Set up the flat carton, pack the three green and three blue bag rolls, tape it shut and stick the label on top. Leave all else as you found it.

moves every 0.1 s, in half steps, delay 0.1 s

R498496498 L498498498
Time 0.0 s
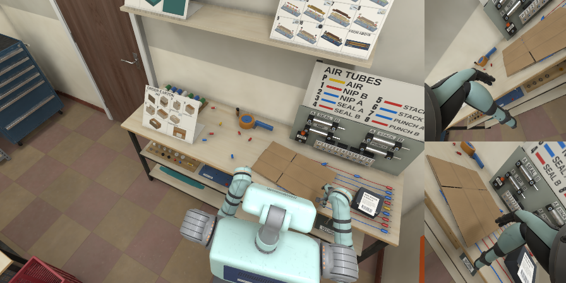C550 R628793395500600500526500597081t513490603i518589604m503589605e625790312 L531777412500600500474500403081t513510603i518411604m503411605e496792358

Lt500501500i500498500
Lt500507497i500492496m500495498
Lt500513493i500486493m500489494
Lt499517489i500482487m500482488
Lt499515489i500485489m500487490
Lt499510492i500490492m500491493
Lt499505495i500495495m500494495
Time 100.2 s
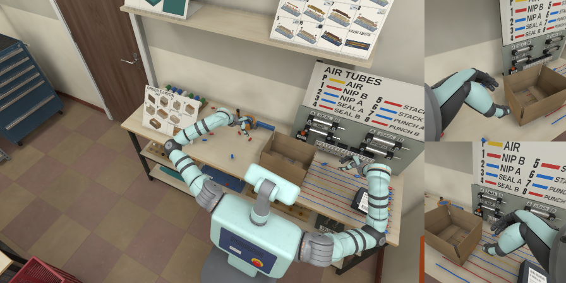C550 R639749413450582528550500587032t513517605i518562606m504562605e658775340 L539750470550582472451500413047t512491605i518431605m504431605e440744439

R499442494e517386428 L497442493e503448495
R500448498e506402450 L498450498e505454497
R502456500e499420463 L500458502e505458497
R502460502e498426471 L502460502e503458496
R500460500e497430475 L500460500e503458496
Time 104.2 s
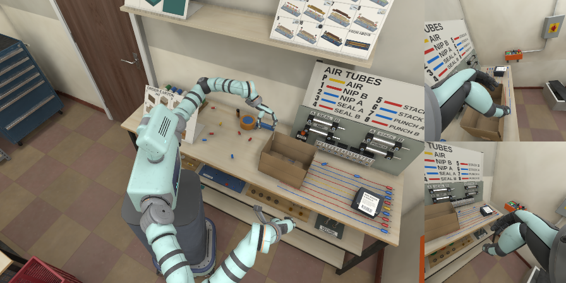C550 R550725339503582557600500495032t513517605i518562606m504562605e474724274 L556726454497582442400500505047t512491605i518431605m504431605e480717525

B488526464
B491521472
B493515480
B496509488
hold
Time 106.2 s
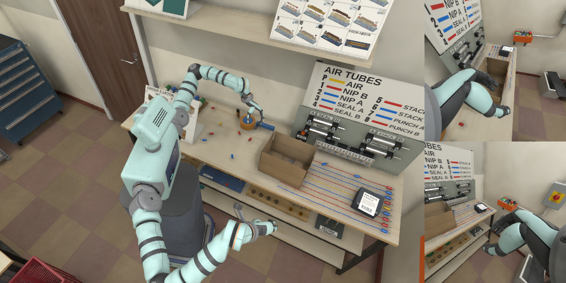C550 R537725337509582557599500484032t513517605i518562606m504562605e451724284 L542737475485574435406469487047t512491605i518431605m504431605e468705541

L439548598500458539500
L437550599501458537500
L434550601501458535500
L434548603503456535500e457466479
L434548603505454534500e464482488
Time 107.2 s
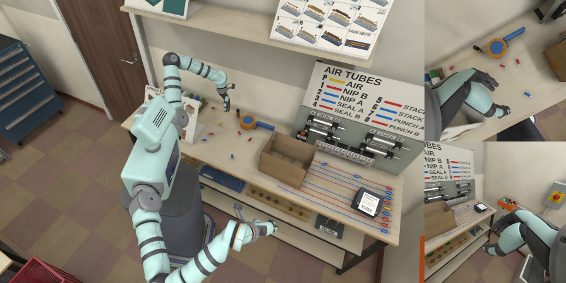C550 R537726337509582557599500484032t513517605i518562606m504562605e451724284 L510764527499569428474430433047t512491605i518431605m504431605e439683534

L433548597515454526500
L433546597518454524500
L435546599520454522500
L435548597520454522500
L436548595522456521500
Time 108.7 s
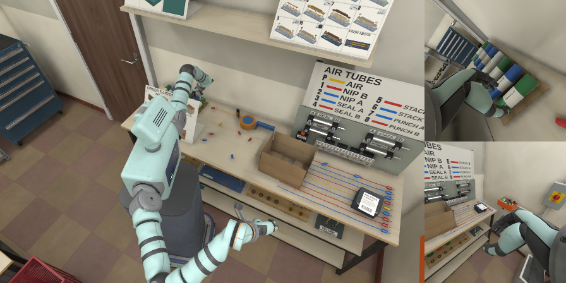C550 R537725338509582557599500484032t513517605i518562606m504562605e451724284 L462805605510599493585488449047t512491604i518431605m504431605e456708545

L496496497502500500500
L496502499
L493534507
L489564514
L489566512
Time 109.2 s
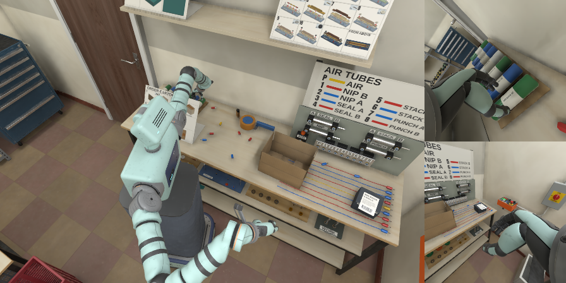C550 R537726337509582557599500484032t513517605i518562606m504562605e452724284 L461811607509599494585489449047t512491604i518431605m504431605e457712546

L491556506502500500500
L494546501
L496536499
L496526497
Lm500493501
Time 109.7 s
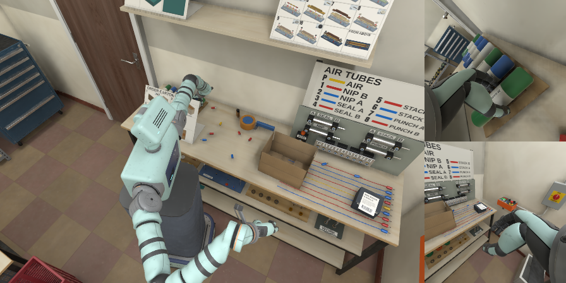C550 R537726336509582557599500483032t513517605i518562606m504562605e451724284 L460824608508600495585491449044t512491604i518431605m504437605e458726547

Lm500492501
Lm500491501
Lm500490501
Lt500496500i500503500m500496501
L493504503t500491500i500509500m500498500
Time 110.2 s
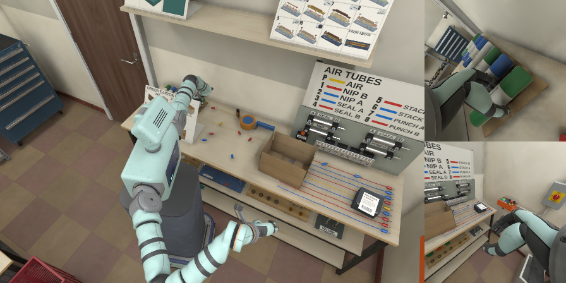C550 R537726337509582557599500483032t513517605i518562606m504562605e451724284 L460824608508600496585491449045t512491604i518431605m504436605e458727547

Lt500498500i500503500m500499500
Lt501490499i499505500m500502500
Lt502475493i499513497m500506498
Lt504460485i499523493m500511497
L496500501t504461484i499522493m500511496
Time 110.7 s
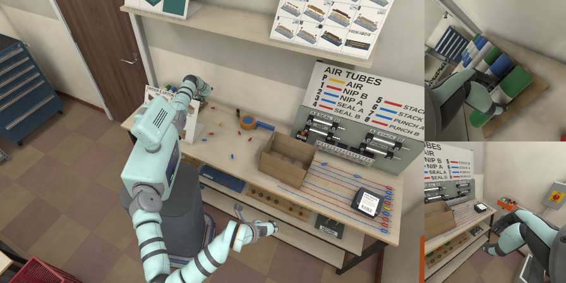C550 R537726337509582557599500483032t513517605i518562606m504562605e451724284 L460824608508600496585491449033t513484604i517439605m504439604e458727547

L496486501t504459482i499526491m500517495
L496462501i500527490m501518494
L500422498498502500500t504464483
L513394488496506499500t503467486i500522493m501515495
L548414465488522498500t503471489i492514495m499512496
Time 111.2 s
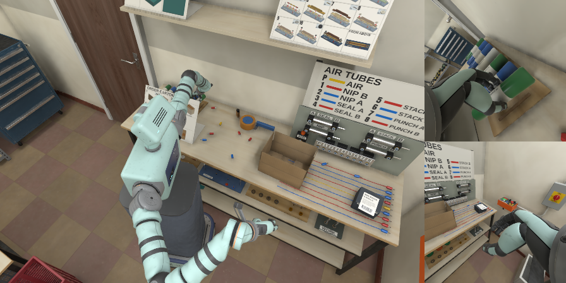C550 R537725338509582557599500484032t513517605i518562606m504562605e451724284 L460813608508600494585490448027t511481604i527445604m506440605e457719547

L583450446480538498500t506478494i491507498m498509498
L598474439478546499500t506485497i495505499m499507499
L603484437476548499500t505489498i498504499m500506498
L605488438476548497500t502493499i499503499m500505498
L603488435476548497500t500494499
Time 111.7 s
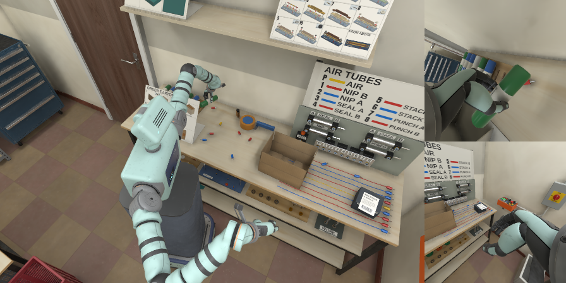C550 R537726337509582557599500483032t513517605i518562606m504562605e452724284 L484803592503596474559477423030t515483605i518439605m503440606e457707544

L602486433480548496500t499488497i499506498m500506498
L602486431483548494500t500478494i499512497m501509497
L600486431487548493500t501467488i499519494m501513495
L600484431489546492500t502462484i500524492m501515494
L600486429490546490500m501516494
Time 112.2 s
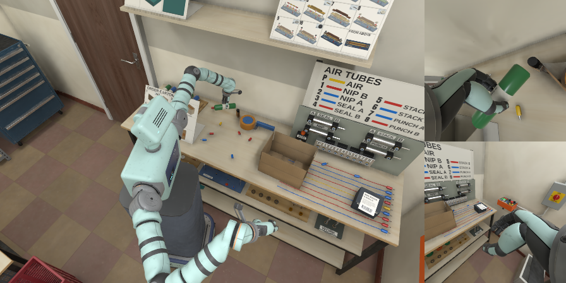C550 R537725337509582557599500483032t513517605i518562606m504562605e451724284 L513800573490591460518462409029t515481604i517440605m503440605e462711544

L600486429492548490500
L598486428492548488500t501467487i498521493m500515495
L598486428494546489500t501472490i497517495m500512496
L597484428499546487500t501477493i497513497m500510497e548534483
L597482426501548484500t501483496i499509498m500508498e551526480
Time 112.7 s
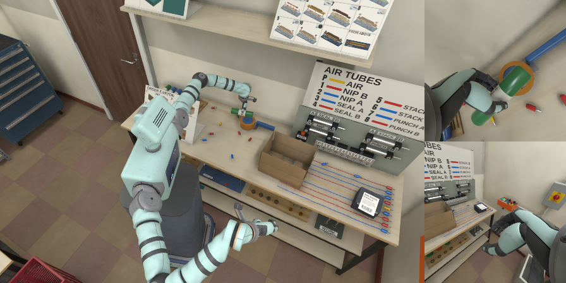C550 R537725337509582557599500483032t513517605i518562606m504562605e451724284 L541797554480590461473457414028t513481604i518441605m504441605e472721543

L597482426504548482500t500487497i500507499m500507498
L597482426504546482500t500491498i500505499m500506498
L595476428506546481500t500491498i499504499
L593472427511546478500t500489498i499506499m500508498
L593466427513546476500t501481496i499510498m500510497
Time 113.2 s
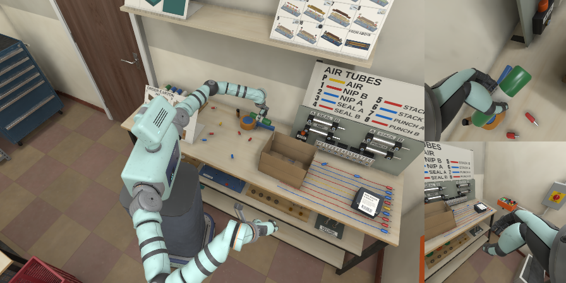C550 R537725337509582557599500483032t513517605i518562606m504562605e451724284 L566793536478594473435466432031t513483604i518440605m504440606e487729535

L588458430515546477500t502472491i500516495m500513495
L575436436516544481500t502470490i500517495m501513495
L559416441517540485500m501514495
L544408437518542491500t502472491m501513495
L527412430516546499500t501474492i499515496
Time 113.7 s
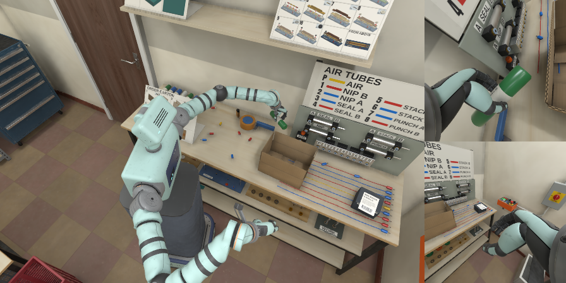C550 R537725337509582557599500483032t513517605i518562606m504562605e451724284 L591776516489599497406488468028t513482604i518441605m504441605e499730525

L501442414513552515500t501476493i499513497m500512496
L477478401510558531500t501478494i499511497m500511496
L462506396504560538500t501480495i500510498m500510497
L450524396500558541500t500482496i500509498
L444534397499558543500t500483496i500508498m501509497
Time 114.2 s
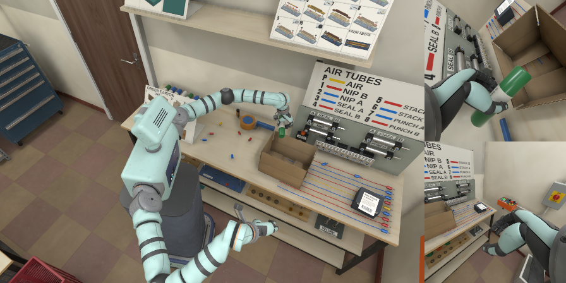C550 R537726337509582557599500483032t513517605i518562606m504562605e451724284 L587769491470594516407468518029t513482605i518441605m503441605e508727514

L444538405500554541500t500484496
L463558441499532526500i499507498
L486580481i499508498
L494590499t501480495i499510498m500510497
L497590505t501477494i500512497m500511496
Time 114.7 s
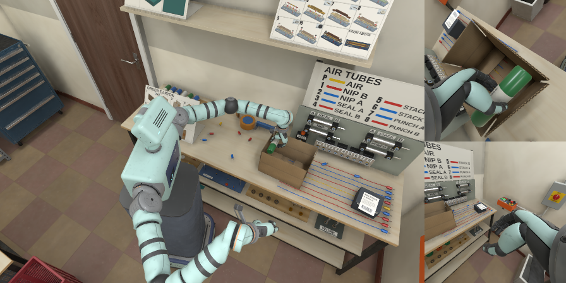C550 R537726337509582557599500484032t513517605i518562606m504562605e451724284 L578785475456585528427448544030t512483605i517441605m504441605e514734504

L497590504t501475493i500513497m500512496
L496590501t501476493e500540480
L496588501
L498586502t501478494i500512497
L496576499
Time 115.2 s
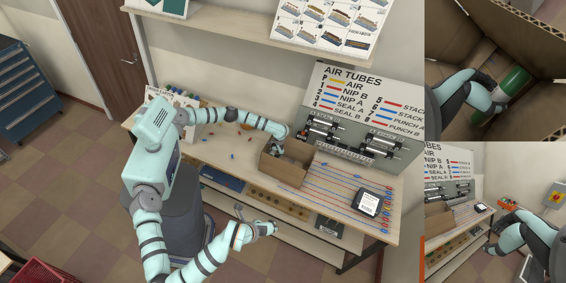C550 R537725337509582557599500483032t513517605i518562606m504562605e451723284 L578811475455585527427448544029t512482605i518441605m503441605e513746499

L496562501t501480495i500510497m501511496
L498548502t501481495m501510496
L498534500
L496514499t500482495i499509498
L496502501t500479495i499509498
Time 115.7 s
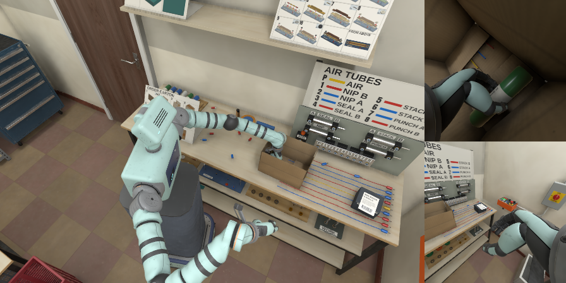C550 R537725337509582557599500483032t513517605i518562606m504562605e451723284 L578826475456585527427448544029t513484605i518442605m504442605e513754491

Lt501474492i499512497m500511496
Lt502471491i499513496
L498498502
Lm501511496
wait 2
Lt501476493i500511497m500510497
Lt500490498i500505499m500504499
Lt500501500i500499500m500499500
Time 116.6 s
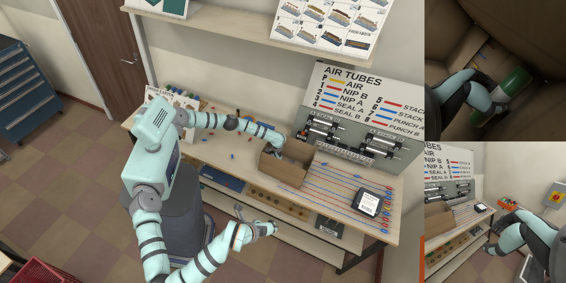C550 R537725337509582557599500484032t513517605i518562606m504562605e451724284 L578826475456585528427448544029t512483605i517442605m504442605e513754491

Lt500501500
Lt500501500i500498500m500498500
Lt500501500i500498500m500498500
Lt500502500i500495500m500495500
Lt500505499i500490500m500491500
Li500488500m500491500
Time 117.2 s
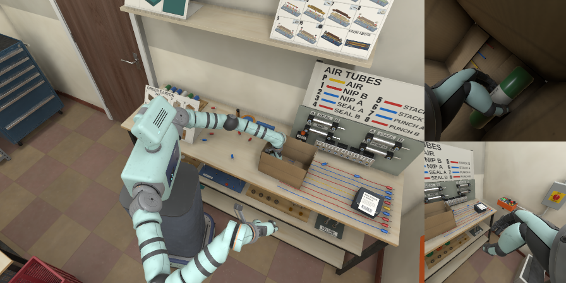C550 R537725337509582557599500484032t513517605i518562606m504562605e451724284 L578826475456585527427448544037t512488605i517439605m504439605e513754491

Lt501503500i501488501m500491501
Lt501500500i501488500m499492500
Li501489501m499493501
L498500500i501488500
L498484500
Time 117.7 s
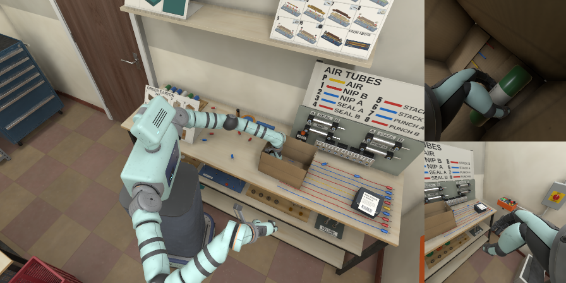C550 R537725337509582557599500484032t513517605i518562606m504562605e451724284 L578825475456586527427448544047t513491604i517433605m503431604e513754491

L498460502i501488499
L497422504i500498499m500501500
L496386501i500506500m501504500
L496370501i499508501
L496366501
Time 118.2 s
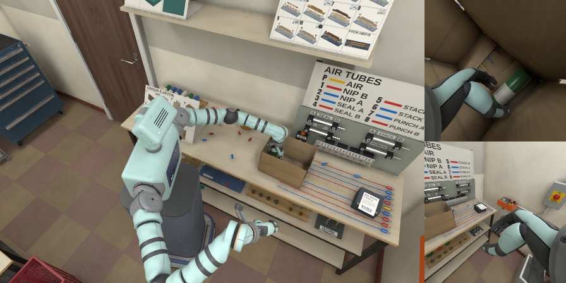C550 R537726337509582557599500484032t513517605i518562606m504562605e451724284 L578809475457586528427448544052t513491604i518424605m503428605e513747499

L494370511500494500500
L489378524502484500500i500502500
L475406552507460495500
L460440586512438490500
L448464604510428490500e440454584
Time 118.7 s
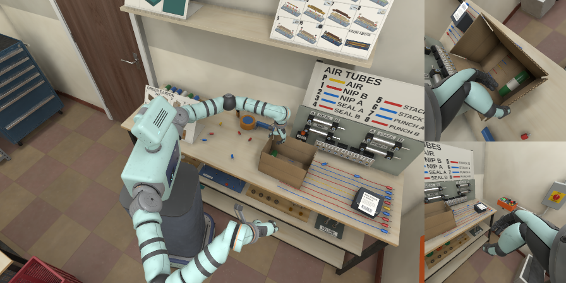C550 R537726337509582557599500484032t513517605i518562606m504562605e451724284 L575778481455586523419450531048t513491604i517431605m504430605e510731511

L443476609506424491500
L439482610504422491500
L435490609502422490500
L431496608502424492500
L427500607500424492500
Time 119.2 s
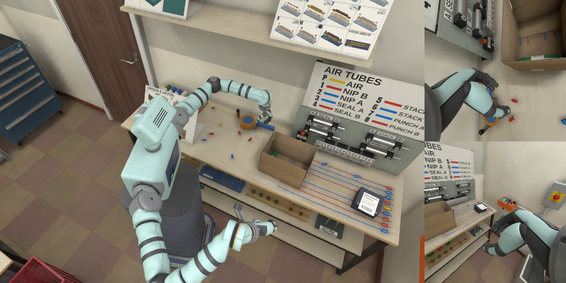C550 R537725337509582557599500484032t513517605i518562606m504562605e451724284 L560772510458590496416459466048t513491604i518431605m504430605e490719533

L423506607500426492500
L419510606499428494500
L415512603501430494500
L416516601503432495500
L416518599503432495500
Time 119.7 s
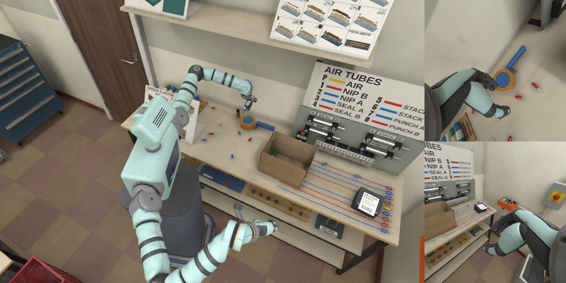C550 R537725337509582557599500484032t513517605i518562606m504562605e451724284 L539775538477593472456464418048t513491604i518431605m504430605e466707542

L415518597503434495500
L414520592507438495500
L412526590509440498500
L412530588508440500500
L413532586508440502500
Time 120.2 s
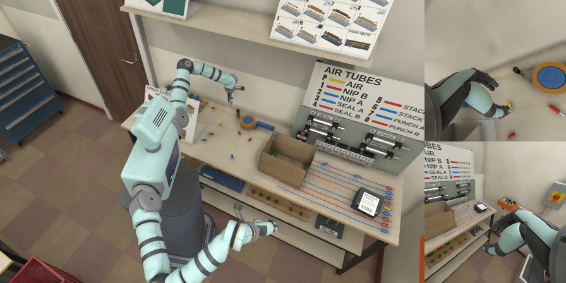C550 R537725337509582557599500484032t513517605i518562606m504562605e451724284 L516782565502595469512469406048t513491604i518431605m504430605e453697541

L413536586511442504500
L414542582513444505500
L414548578513448509500
L415554574514450513500
L418558573515452515500
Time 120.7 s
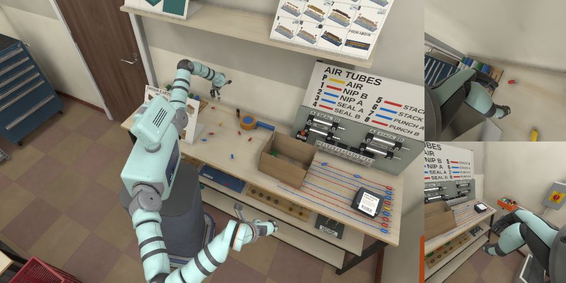C550 R537725337509582557599500483032t513517605i518562606m504562605e451724284 L492793590512598483561479424048t513491604i518431605m504430605e455700542

L420558569517454516500
L446540544512470511500
L481514514505490505500
hold
hold
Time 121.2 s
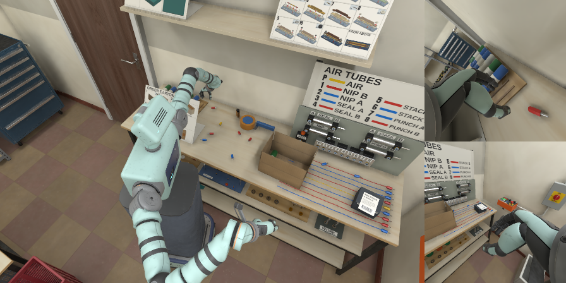C550 R537725338509582557599500484032t513517605i518562606m504562605e451724284 L476806605506600496585493447048t513491604i518431605m504430605e460714545

hold
hold
hold
L500500498
hold
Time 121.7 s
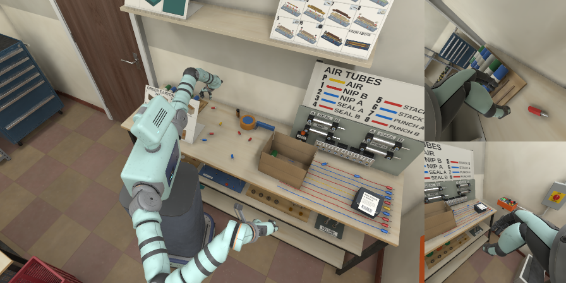C550 R537725337509582557599500483032t513517605i518562606m504562605e451724284 L477805605505600497584494447048t513491604i518431605m504430605e460714545

hold
hold
B493502501
B479505503
B465507504
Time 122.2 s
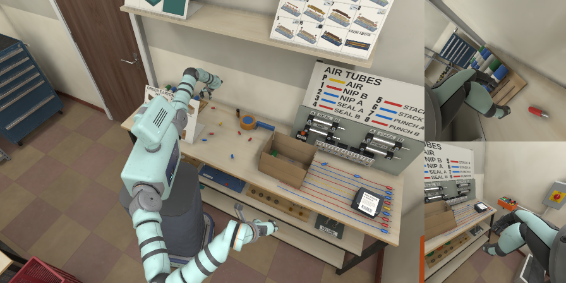C550 R537726338509582557599501484032t513517605i518562606m504562605e450724285 L475806605505600497584494447048t513491604i518431605m504430605e459714546

B456509505
B455510505
B461508505
B475505503
B490502501
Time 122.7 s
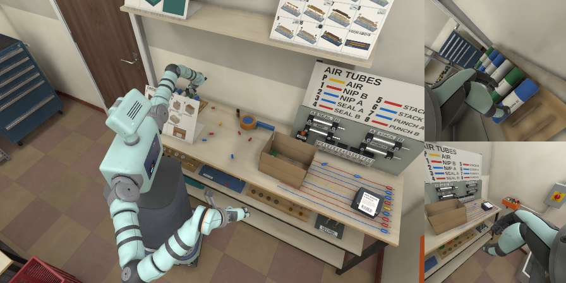C550 R512724350509582556599499486032t513517605i518562606m504562605e432723293 L447806616507600496585492448048t513491604i518431605m504430605e436714555

hold
hold
hold
hold
hold
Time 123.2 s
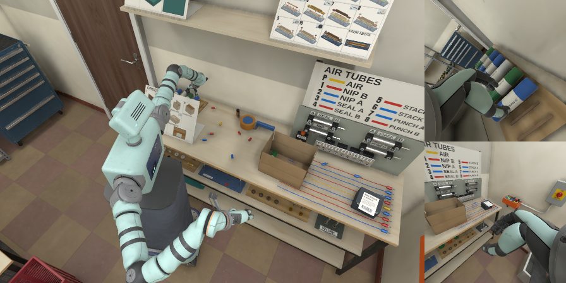C550 R517726348508582557599501485032t513517605i518562606m504562605e430724294 L450806614505600497585494448048t513491604i518431605m504430605e434714555

hold
hold
L505496497
hold
L498506498
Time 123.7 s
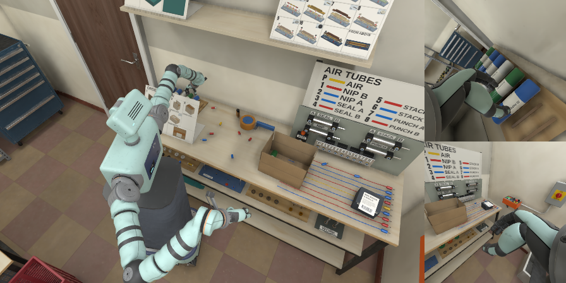C550 R515726349508582557599500486032t513517605i518562606m504562605e430724294 L449806615505600497585494448048t513491604i518431605m504430605e433714555

L497538495
L499562494
L501562494
L501550496500502498500
L500542498
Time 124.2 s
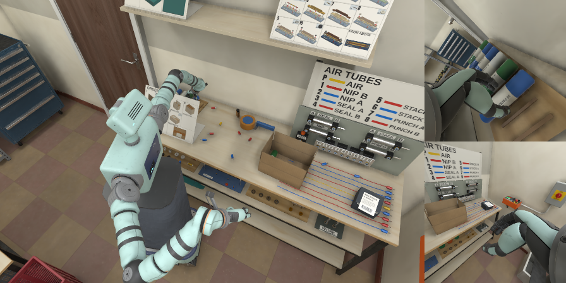C550 R514725349508582557599500486032t513517605i518562606m504562605e430724294 L449819614506600496585493448048t513491604i518431605m504430605e436723556

L498532498
L499516496
hold
L496498501500500500500m499499500
hold
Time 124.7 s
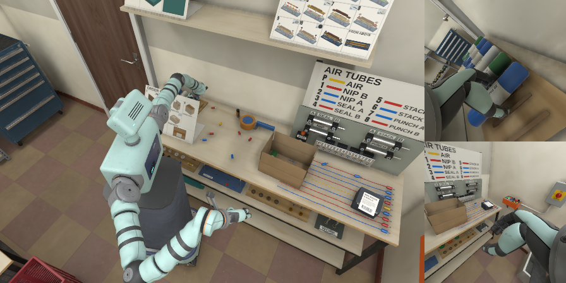C550 R515725349508582557599500486032t513517605i518562606m504562605e430724294 L450825614506600496585493448047t513491604i518431605m504432605e437730556

Lm499498500
Lt500496500i500504500m500504500
Lt500490500i500509500m500505500
Lt500489500i500511500
Lt500495500i500503500m500501500
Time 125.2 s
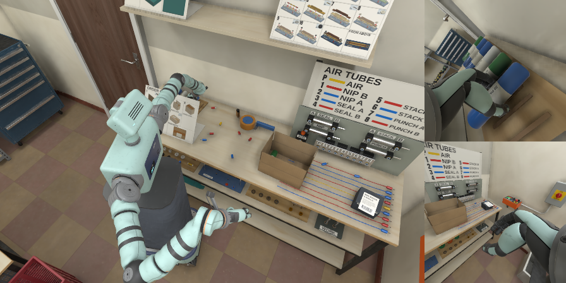C550 R515725349508582557599500486032t513517605i518562606m504562605e430724294 L449825614506600496585493448038t513486604i518435606m503436605e437730556

Lt501483496i500510497m500505498
Lt503468488i499520493m500510496
L498492498t504462484i499525492m501513496
L498480498t504462483i499526491m501514496
L496464499i500528490m501516496
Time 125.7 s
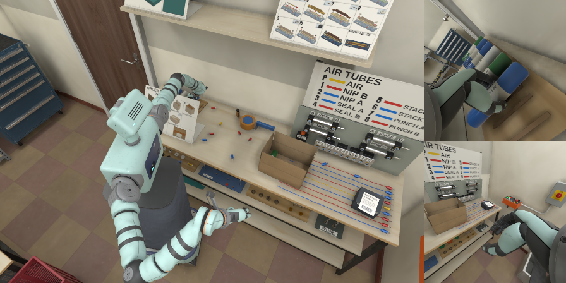C550 R515725349508582557599500486032t513517605i518562606m504562605e430724294 L449824614506600496585493448027t513479603i517439605m503439604e437730556

L496446499t504464483i500528490m500516495
L498432498t504466484i500526491
L498422498t504469487i498521493m500512496
L496426499t503475491i500516495m500509497
L496456497t502481494i499512497m500506498
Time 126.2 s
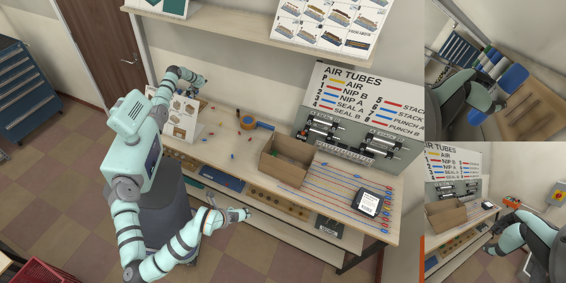C550 R515725349508582557599500486032t513517605i518562606m504562605e430724294 L449808614506600497585493448026t513479604i518441605m504441605e434717556

Lt502486496i500509498m500505499
Lt501489497i500507498m500504499
Lt501490498i500507499
L498496500t501487497i499509498
Lt502478494i499514497m500507498
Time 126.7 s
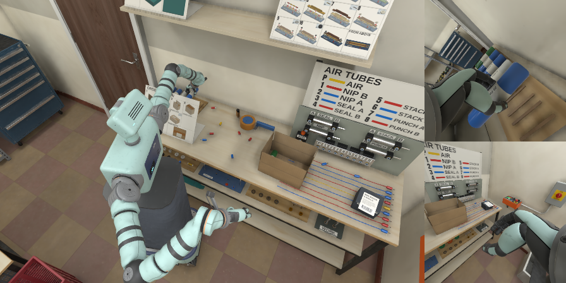C550 R515725349508582557599500486032t513517605i518562606m504562605e430724294 L449805614506600496585493448029t513481604i518440605m503440605e433713555

Lt503470489i499519494m501510497 B505498500
Lt503470489 B516494500
Lt503470489i500520494m501512497 B530489500
Lt502472490m500511497 B542485500
Lt502474491i500519495 B549482500
